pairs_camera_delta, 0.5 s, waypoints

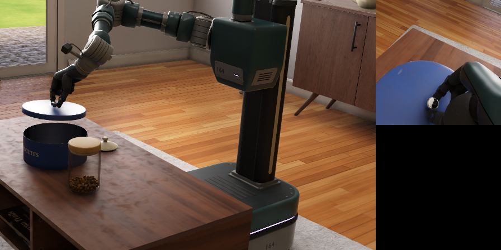R -416 -72 1985, -30 95 2, -71 -24 67, 4, tips 14 33 124, 17 60 125, 6 45 63, -10 43 56, -22 42 51. Camera 1182, 7 -94 -32

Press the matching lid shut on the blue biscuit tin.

position x=+13 y=+39 z=-55 rotation rx=-0.5 ry=-5.7 rz=-2.5 grip=-4 thumb thumb_x=+5 thumb_y=+24 thumb_z=-9 index index_x=+4 index_y=-23 index_z=-10 middle middle_x=+0 middle_y=+0 middle_z=+0 ring ring_x=+0 ring_y=+0 ring_z=+0 little little_x=+0 little_y=+0 little_z=+0
